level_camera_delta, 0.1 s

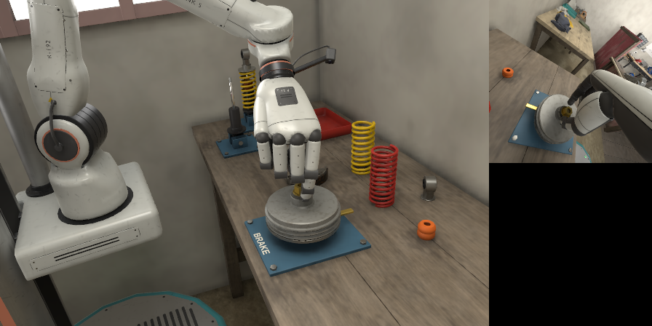R 65 375 619, -2 100 -3, 10 -3 -99, 19, tips 22 38 177, 22 96 179, 9 62 105, -14 57 94, -31 55 84. Base. Camera 497, -5 46 89, 99 11 0

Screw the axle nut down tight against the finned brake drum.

R499499500500454498500t500500500i500499500m500500500r500500500l501500500 B500500500
